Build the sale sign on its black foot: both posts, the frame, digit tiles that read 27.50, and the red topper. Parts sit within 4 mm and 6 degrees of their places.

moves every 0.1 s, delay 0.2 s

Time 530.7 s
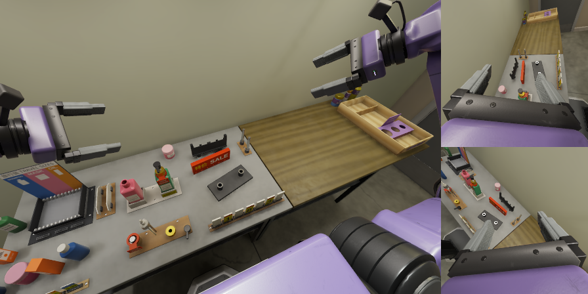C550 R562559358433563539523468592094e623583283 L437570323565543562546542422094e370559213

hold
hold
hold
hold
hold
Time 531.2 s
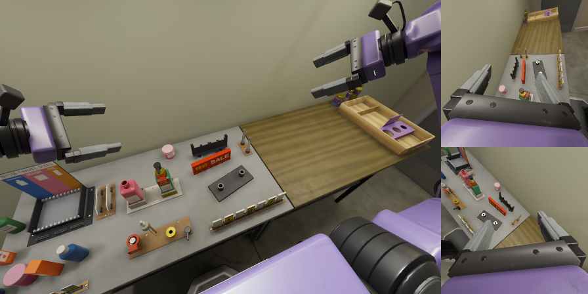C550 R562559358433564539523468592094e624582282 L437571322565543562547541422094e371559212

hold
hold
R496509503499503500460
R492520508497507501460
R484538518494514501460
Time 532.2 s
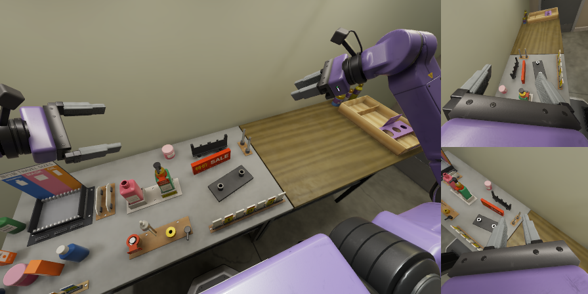C550 R554579367442567547545478587034e624585280 L437571322565544562547541422094e371559211

R472568529492523505500
R473568528492522505500
R475570526493520505500
R478571523494519505500
R481573520495516505500
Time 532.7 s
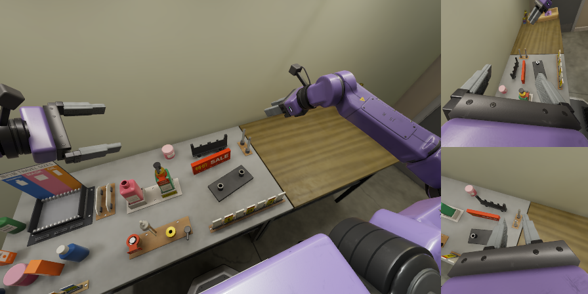C550 R543605379454570554570491571034e623580286 L437571322565544562547541422094e371559211

R484574517496514505500
R488573512497510504500
R492569508498507502500
R495557504499504501500
R498542501
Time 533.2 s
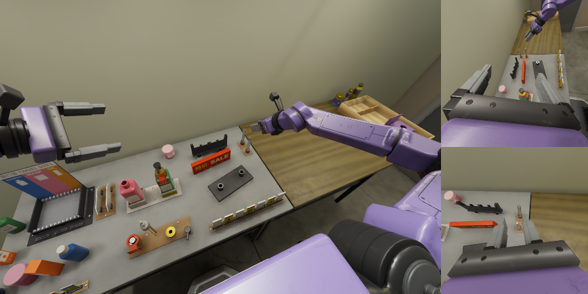C550 R537633385460571558582499557034e617573296 L437571322565544562547541422094e371559211

R499525500
hold
hold
hold
hold
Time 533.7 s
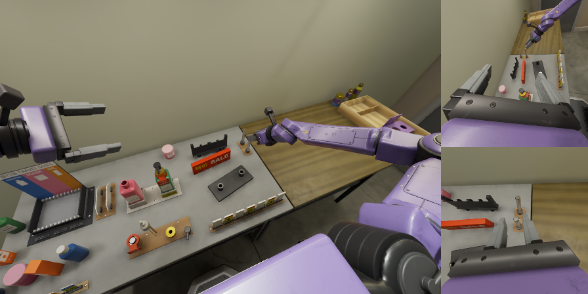C550 R537644386461571559583500556034e614572300 L437571322565544562547541422094e371559211

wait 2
R499506503
R497513506
R496522509
R494527511
R494526510
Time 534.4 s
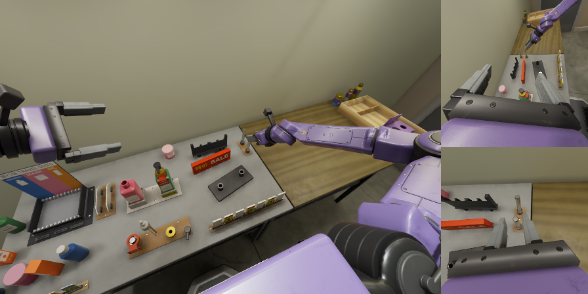C550 R536648387461571559583500556034e612571303 L437571322565544562547541422094e371559211

R495521508
R497513505
hold
hold
hold
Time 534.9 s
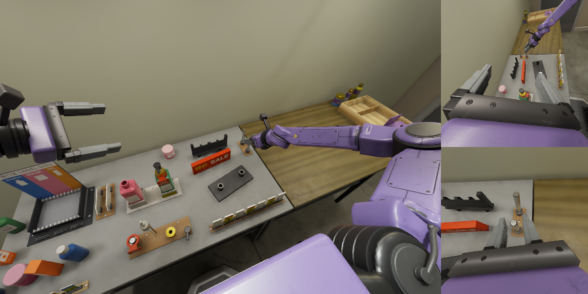C550 R534655390461571559583500556034e608572308 L437571322565544562547541422094e371559211

hold
R500500500500500500466
hold
hold
hold
hold
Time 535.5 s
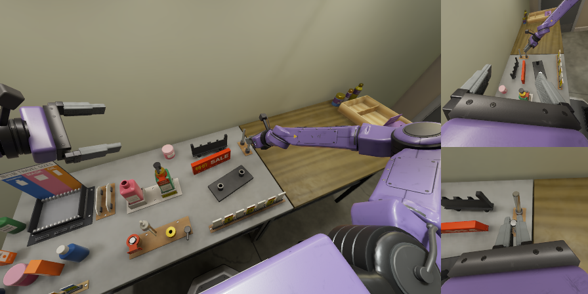C550 R534655390461571559583500556012e608572308 L437571322565544562547541422094e371559211

hold
R500490500
R499480498
R494470491500497500500
R487467481500494500500
R478471468500489501500
R471478457500486501500
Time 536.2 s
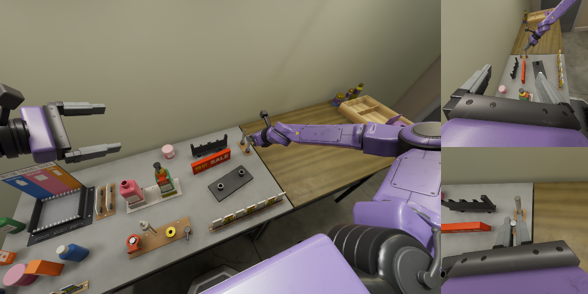C550 R532646387459571557581500559012e610570306 L437571322565544562547541422094e371559211

R465486449500483500500
R461491444500480500500
R459494440499479500500
R458496437499478500500
R457497435500478500500e501502500
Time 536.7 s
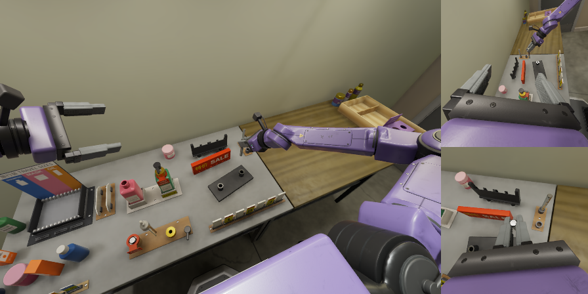C550 R520641369448571548567500574012e614570301 L437571322565544562547541422094e371559211

R457499435500478500500
R459501437500479500500
R463504442499480501500
R471507455499484501500
R480509468499489501500
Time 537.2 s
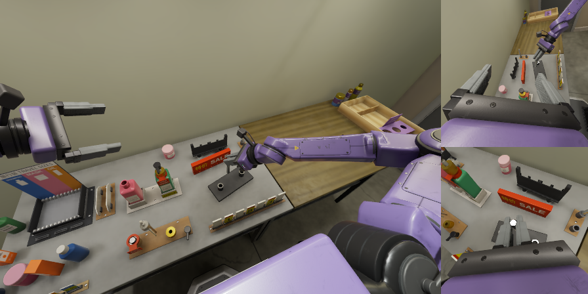C550 R503641343436571529541500591012e612569303 L437571322565544562547541422094e371559211

R489508483
hold
hold
hold
hold
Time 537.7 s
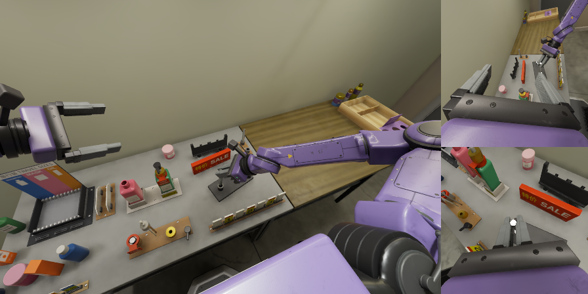C550 R499644337433571524534501594012e609569306 L437571322565544562547541422094e371559211

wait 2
R500501499
R501503499
R501506499
R501507500
R500508500
R500508500
